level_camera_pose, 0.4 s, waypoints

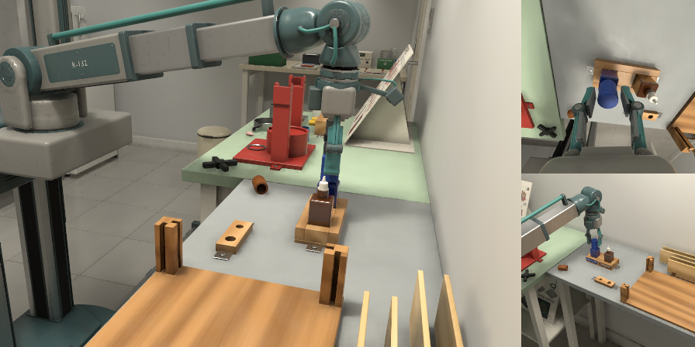R 132 239 769, 0 100 1, -7 1 -100, 42. Camera 345, 1 33 95, 100 -4 0
R533560442500600501493501400042

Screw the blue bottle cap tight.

R533560442500600500586500449042
